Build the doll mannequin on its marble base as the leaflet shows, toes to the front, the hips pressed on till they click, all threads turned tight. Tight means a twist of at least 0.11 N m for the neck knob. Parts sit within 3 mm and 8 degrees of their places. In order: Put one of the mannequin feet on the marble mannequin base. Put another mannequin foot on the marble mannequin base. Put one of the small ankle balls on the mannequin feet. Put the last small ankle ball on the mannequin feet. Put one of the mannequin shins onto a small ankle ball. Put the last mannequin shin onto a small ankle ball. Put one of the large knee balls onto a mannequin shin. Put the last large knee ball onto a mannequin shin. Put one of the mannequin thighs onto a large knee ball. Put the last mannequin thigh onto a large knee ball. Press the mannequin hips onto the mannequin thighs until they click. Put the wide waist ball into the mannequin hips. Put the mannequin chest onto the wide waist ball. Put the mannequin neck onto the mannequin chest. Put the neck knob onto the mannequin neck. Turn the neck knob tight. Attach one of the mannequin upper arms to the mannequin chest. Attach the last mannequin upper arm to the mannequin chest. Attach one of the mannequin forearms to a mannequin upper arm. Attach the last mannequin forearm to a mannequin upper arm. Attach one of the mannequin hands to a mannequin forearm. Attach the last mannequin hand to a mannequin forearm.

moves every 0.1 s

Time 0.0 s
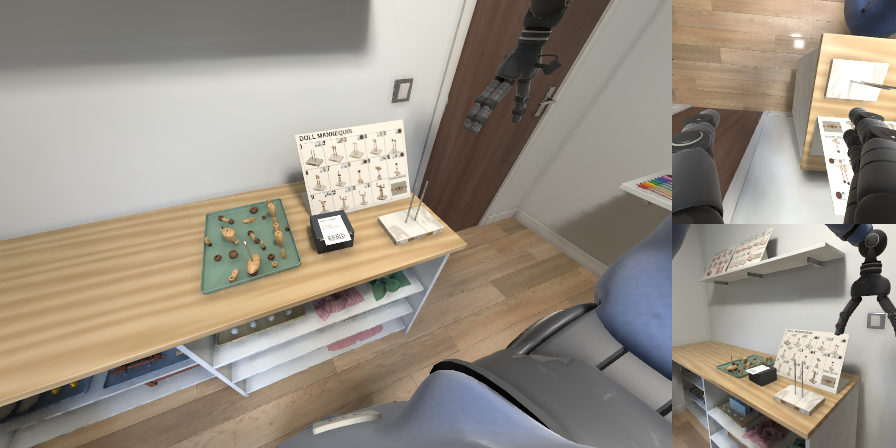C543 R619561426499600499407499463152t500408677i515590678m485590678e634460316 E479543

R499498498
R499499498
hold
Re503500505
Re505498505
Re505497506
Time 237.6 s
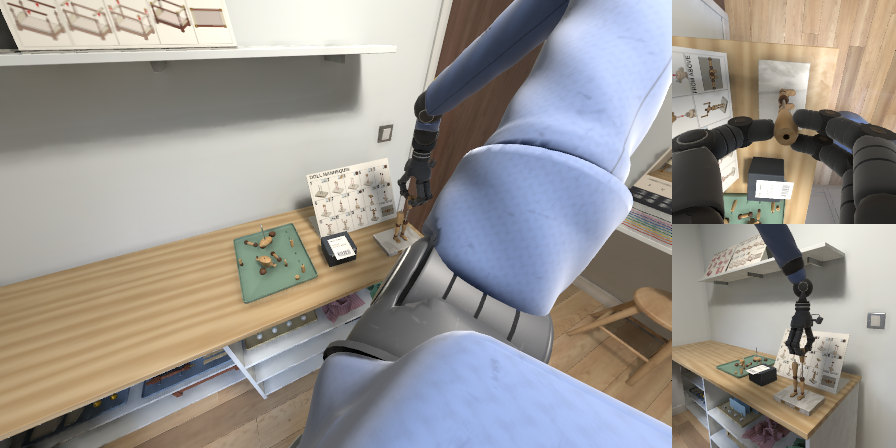C540 R573629436500600497542497409016t500479658i515519660m485517660e600466358 E444540

R500509499500500501500
R500520499
R500528499500500501500
R500530499
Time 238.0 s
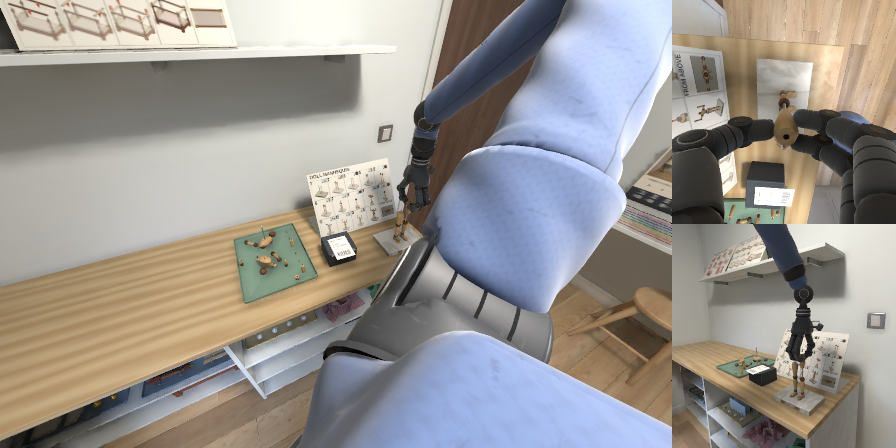C540 R573637436499600497542497409016t500479658i515519660m485517660e601471362 E444540

R500525499
R499517498t500503499i500496498m500497498
R499508498t500501500i500499500m500499500
Rt500499500i500501500m500501500
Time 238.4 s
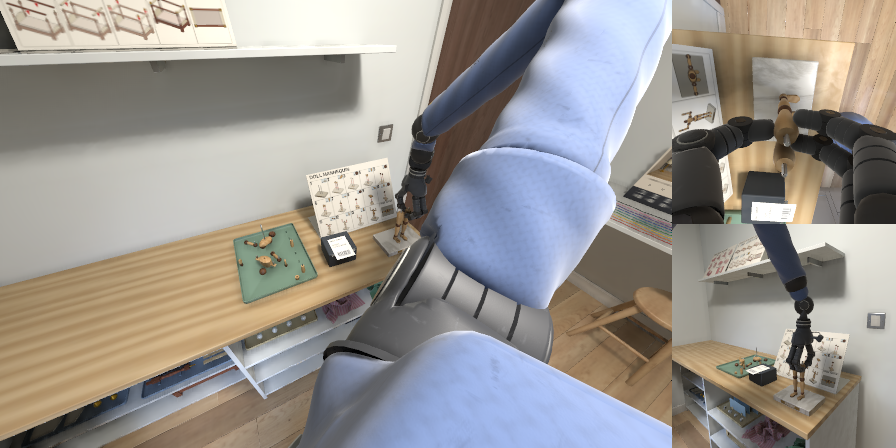C540 R573646436499600496542497409016t500479658i515519660m485518660e602477366 E444540

Rt500498500i500502500m500502500
Rt500496500i500504500m500504500
Rt500496500i500504500m500505500
Rt500495500i500506500m500506500
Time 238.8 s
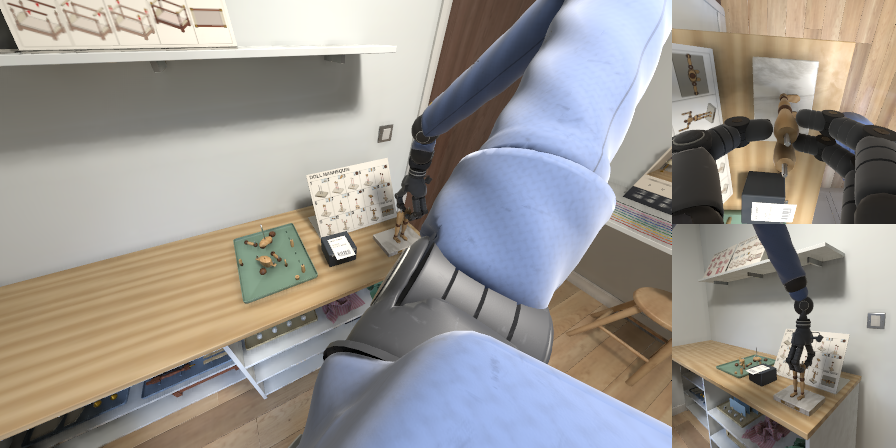C540 R573646436499600497542497409024t500475659i515523660m485521660e602477366 E444540

Rt500497500i500504500m500505500
Ri500502500
hold
hold
hold
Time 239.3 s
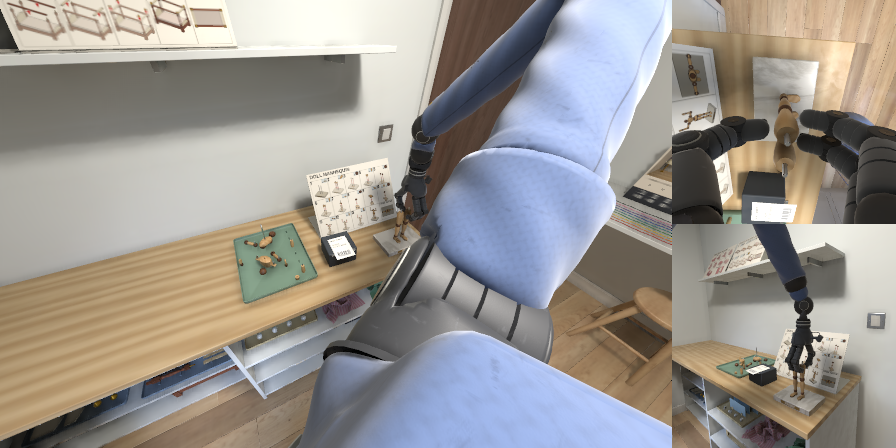C540 R573646436499600497542497409031t500472659i515526660m485526660e602477366 E444540

R500487499
R498474499
R488464498
R475464496500499500500
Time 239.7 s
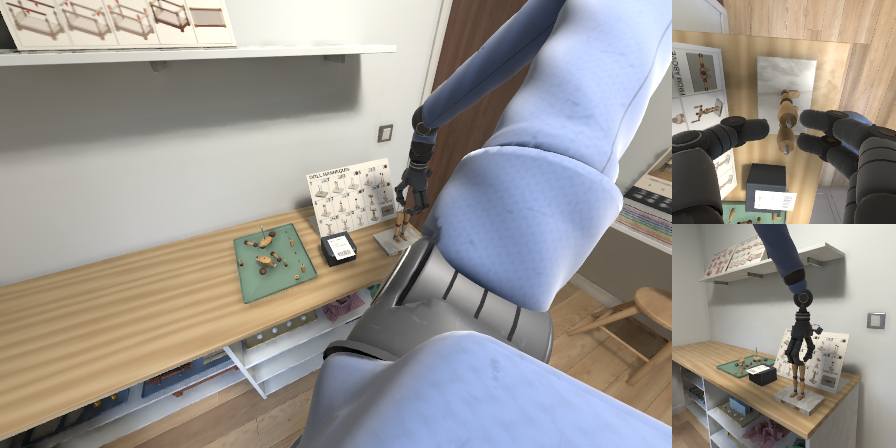C540 R570636436499600497542498409031t500472659i515526660m485526660e601471362 E444540

R457477496500497500500
R443492496500496500500
R437501496500495500500
R437503496500494500500t500497500i500503500m500503500
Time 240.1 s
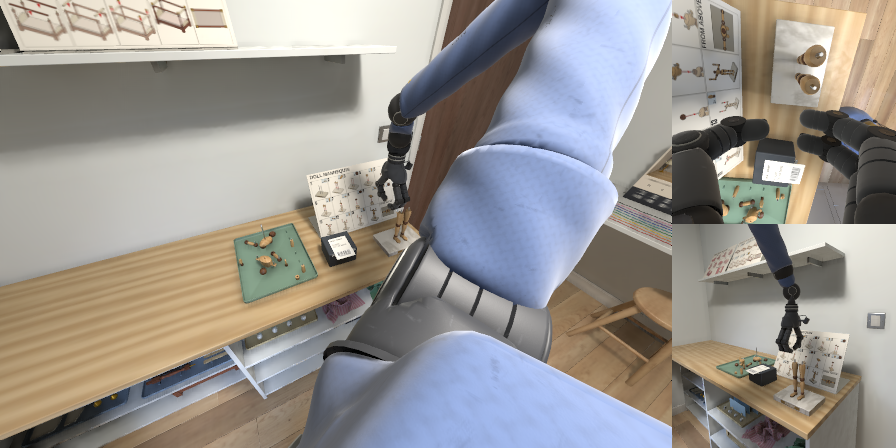C540 R548631435500600498547498412031t500472659i515526660m485526660e595470366 E444540

R437503495500493501500t500496500i500504500m500504500e477513528
R437501495500493501500m500504500
R437501494500493500500
R437502494501493501500
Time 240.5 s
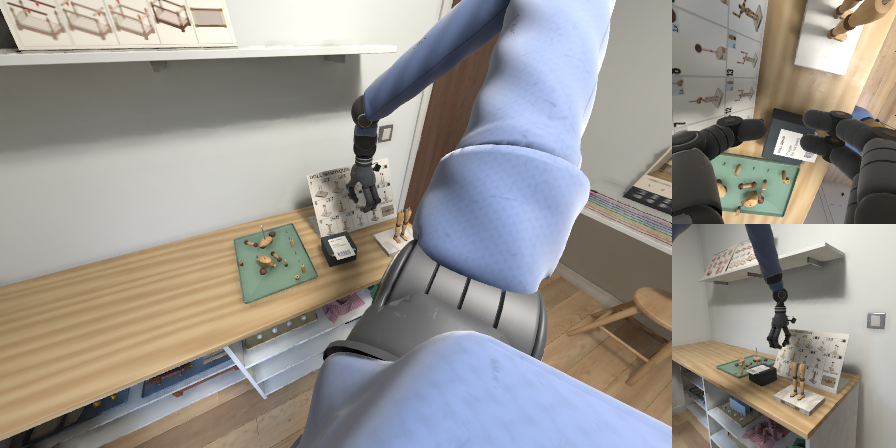C540 R520632433501600497557497418039t500469659i515530660m485530660e583474377 E444540

R439503495501492501500e469513526
R440503495501492501500e463511525
R439502495501492501500e470521527
R440502495500493501500e486540532
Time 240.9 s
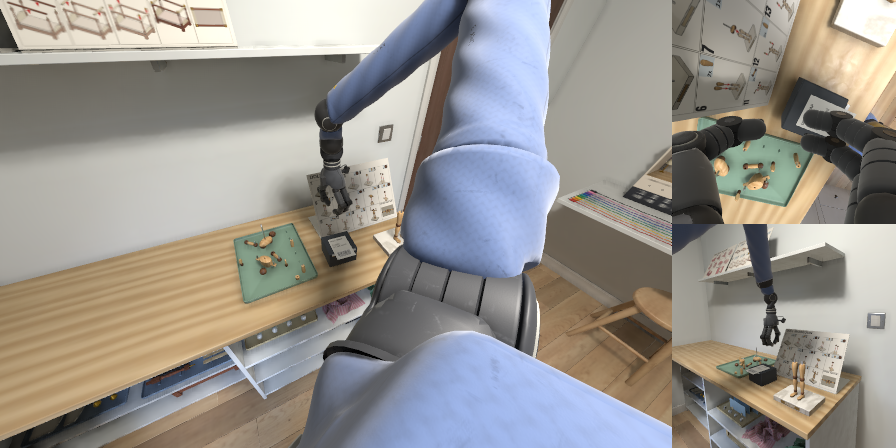C540 R493634431501600499566498425039t500468659i515530660m485531660e568479388 E444540

R444502495500493501500e490548533
R450502496501494501500e477530525
R450501496501494501500
R445501494501493501500
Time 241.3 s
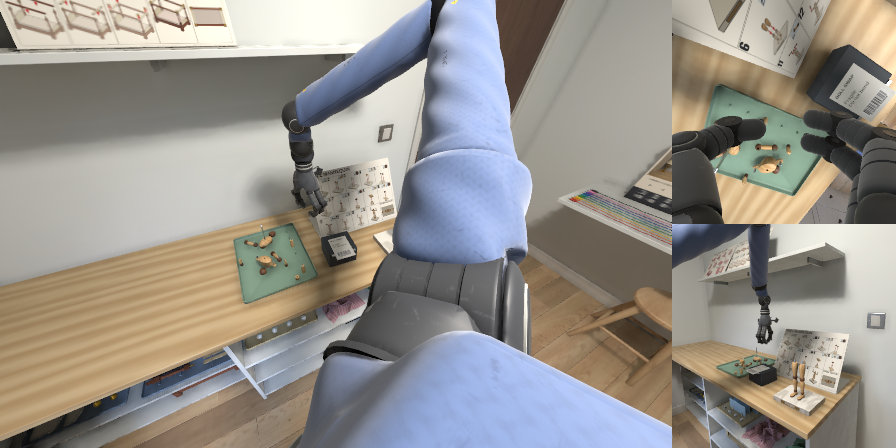C540 R469636429501600499573499432039t500468659i515530660m485531660e556490398 E444540

R442502494501494501500
R440504495501494501500
R440509496500494501500
R442517496500494502500
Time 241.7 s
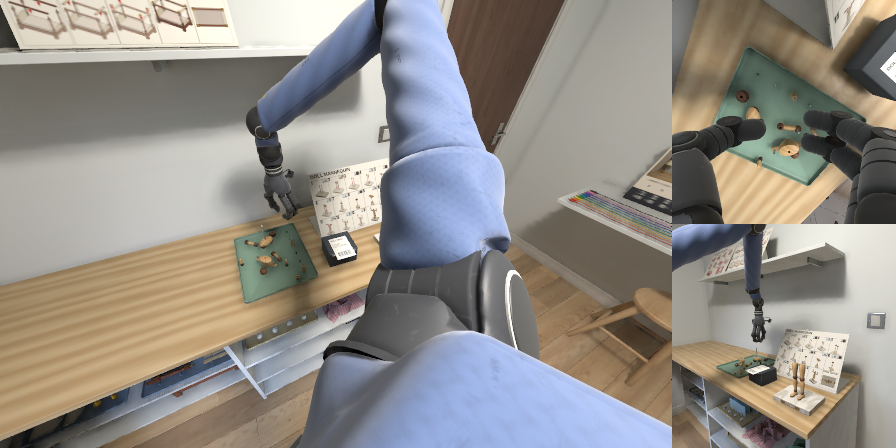C540 R446638428501600500579499438039t500468659i515530660m485531660e529488401 E444540

R446526496501495502500
R457536496501496501500
R469542497
R483538498501499502500
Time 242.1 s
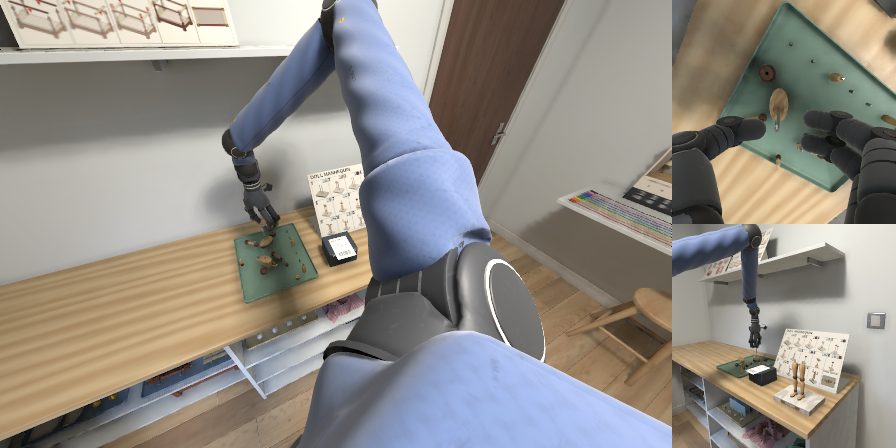C540 R424655427502600499583498444039t500468659i515530660m485531660e505497403 E444540

R495527499
R501512499
hold
hold
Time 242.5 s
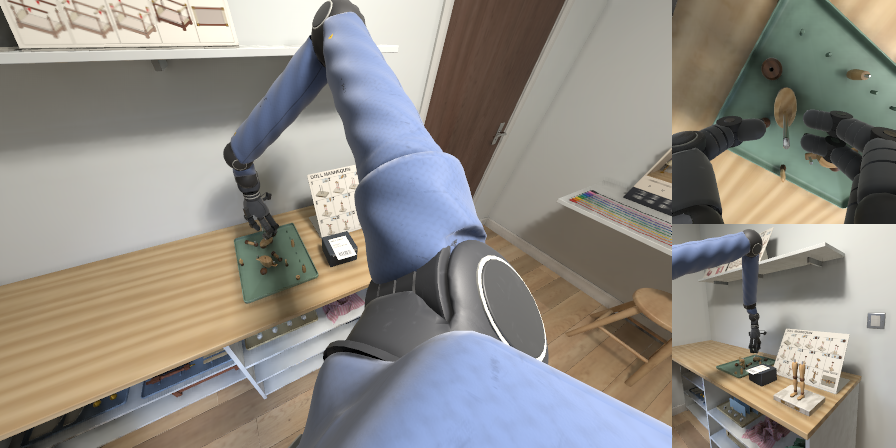C540 R422663426500600500583500444039t500468659i515530660m485531660e502501404 E444540

hold
R501507500
R502516501
R502522500
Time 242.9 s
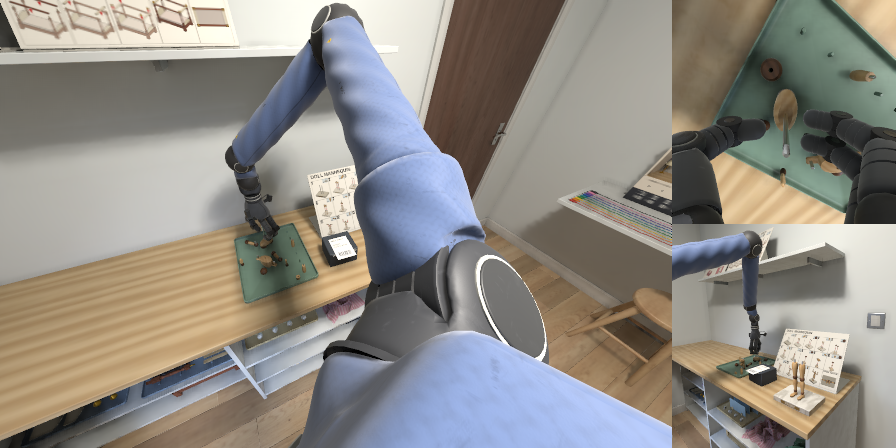C540 R422666427500600500583500444039t500468659i515530660m485531660e501504405 E444540

R501525499
R501521499
R501514498e497516505
R500506498
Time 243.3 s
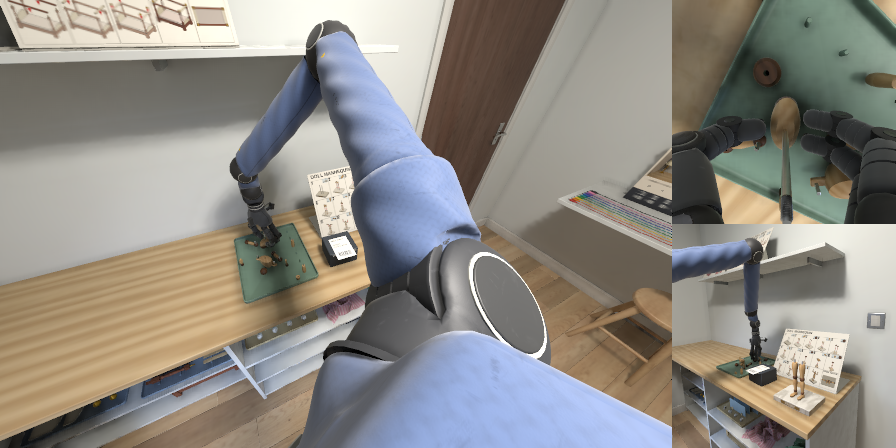C540 R422676427500600500583500444039t500468659i515530660m485531660e498510407 E444540

hold
hold
Rt500506500i500495500m500495500
Rt500507500m500489500
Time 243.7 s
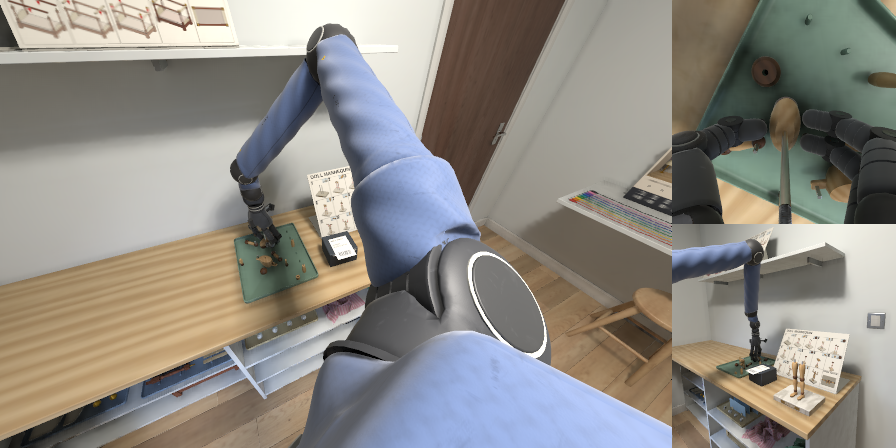C540 R422676427500600500583500444034t500471659i515528660m485528660e498510407 E444540

Ri500495500m500493500
Ri500494500m500495500
Rt500497500i500495500m500501500
Rt500498499i500499499m500498499
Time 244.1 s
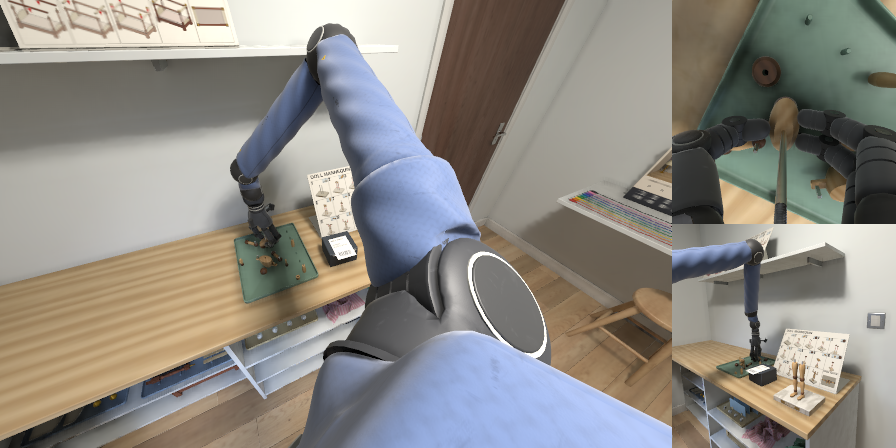C540 R422676427500600500583500444029t500472659i515523661m485524661e498510407 E444540

Rt500502498i500498498m500496498
Rt500505498i500498498m500495498
Rt500504499i500499499m500497499
Rt500504498i500498499m500496498
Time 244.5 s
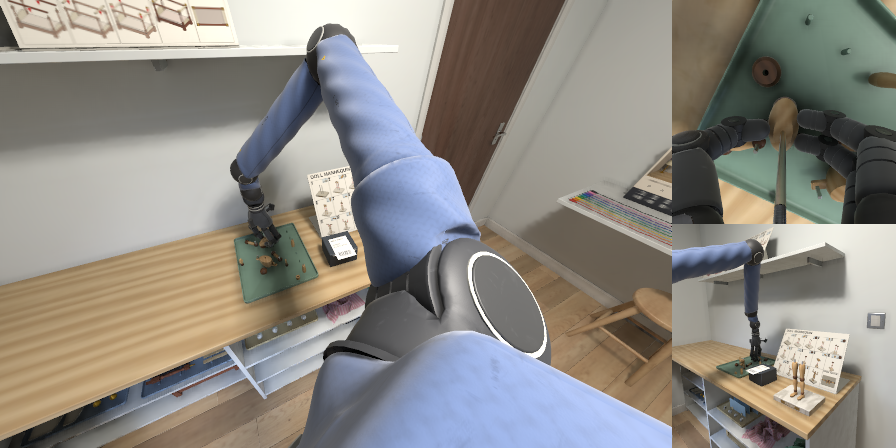C540 R422676427500600500583500444027t500473658i515523660m485523660e498510407 E444540

hold
Rt500506498i500496499m500494498
hold
R501496499
R506488499
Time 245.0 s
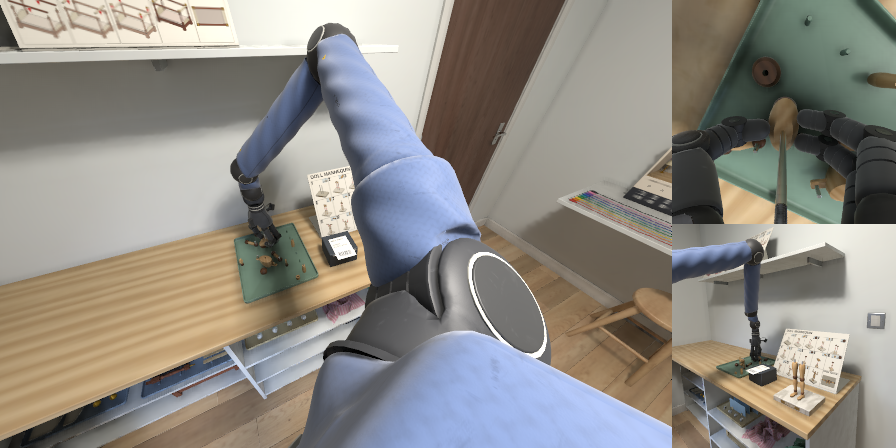C540 R423676427500600500583500444027t500473658i515523660m485523660e498510407 E444540

R514479499500501500500i500495498
R531472500500502500500m500493497
R547469501500504500500t500506497
R557472501500505500500t500507497
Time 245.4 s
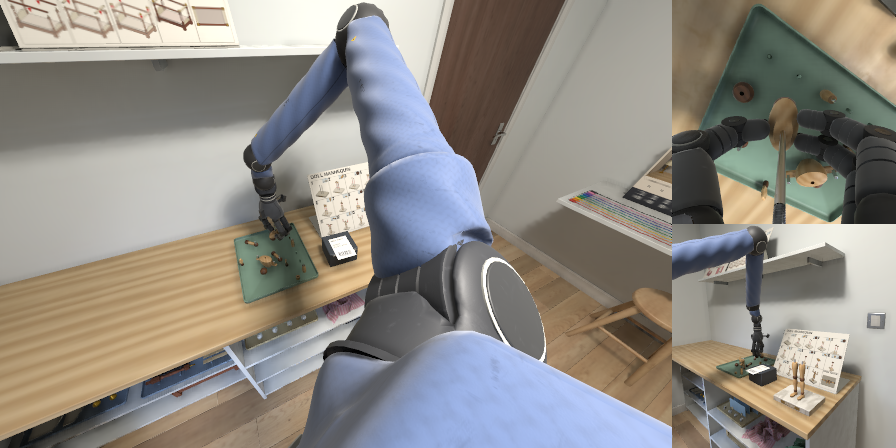C540 R438664428499600501580501441027t500473659i515523660m485523660e515503407 E444540

R560476501500505499500t500508497i500494498
R558480502499506499500m500492497
R556482502499507499500
R552484501500506498500
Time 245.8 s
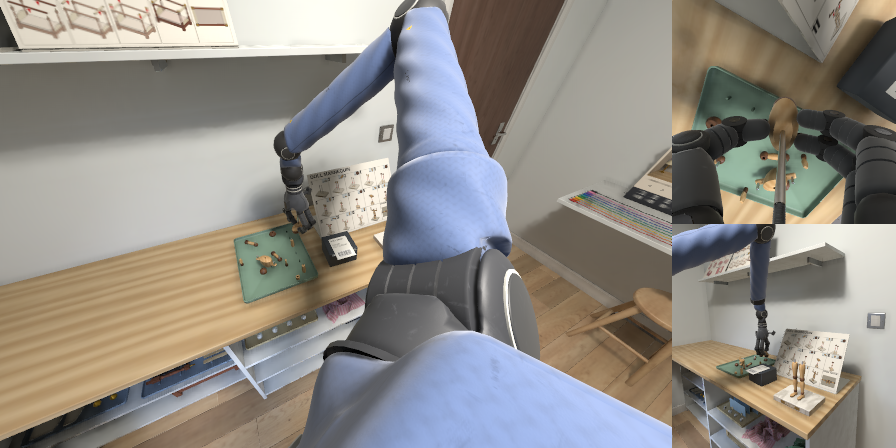C540 R463656429499600500575501433027t500473659i515523660m485523661e543499405 E444540

R547485501500505498500e548504494
R543486501500506499500e544504492
R543487500500506499500e530489487
R543486501500505498500e513470482
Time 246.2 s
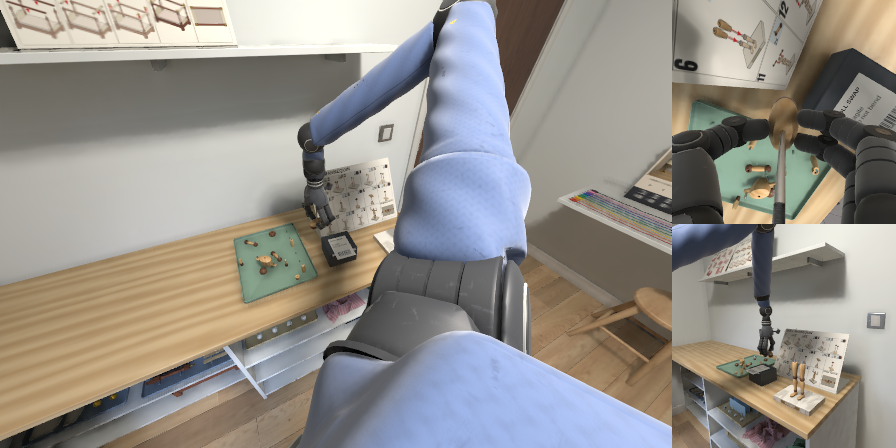C540 R482651429499600500569501427027t500473659i515523660m485522661e563497400 E444540

R542485501500505498500e505462479
R545485501500506499500e516472479
R548484501500507499500e529485480
R550485502500507500500e532489480
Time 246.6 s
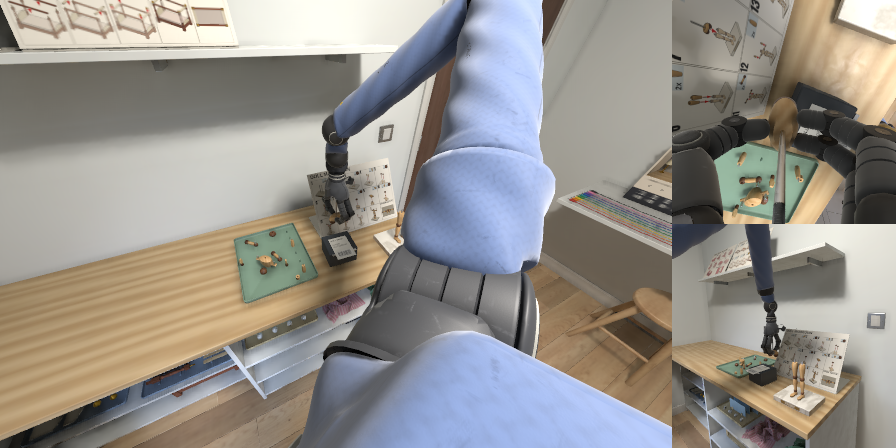C540 R500645431500600501563501422027t500473659i515523660m485522661e573484390 E444540

R551485501500506499500
R552483501500506499500
R555482501500507499500
R559481501500507499500
